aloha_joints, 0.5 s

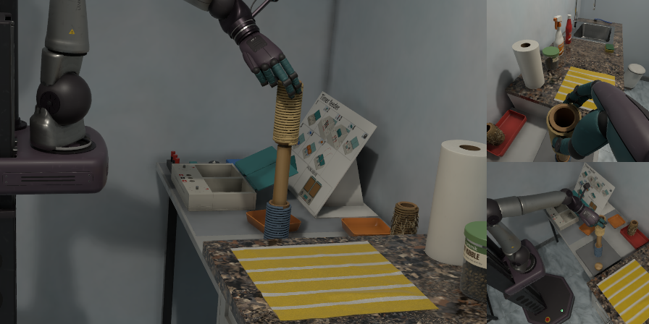R joints 36 4 40 109 124 -51 -46, 533 -91 432, 55 2 -83, 4 -100 0, 50, tips 15 14 124, 24 79 125, 6 78 125, -10 43 56, -22 42 51. Torso joints 724. Base. Camera -32 -1716 788, 27 92 -30, 96 -26 8
[0.624, 0.065, 0.702, 1.907, 2.162, -0.894, -0.808, 0.52, 0.015, 0.014, 0.124, 0.024, 0.079, 0.125, 0.006, 0.078, 0.125, -0.010, 0.043, 0.056, -0.022, 0.042, 0.051, 0.724, 0.000, 0.000, 0.000]

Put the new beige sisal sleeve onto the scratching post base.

[0.613, 0.085, 0.699, 1.934, 2.119, -0.880, -0.753, 0.37, 0.017, 0.043, 0.118, 0.023, 0.065, 0.123, 0.005, 0.062, 0.121, -0.010, 0.043, 0.056, -0.021, 0.041, 0.052, 0.724, 0.000, 0.000, 0.000]
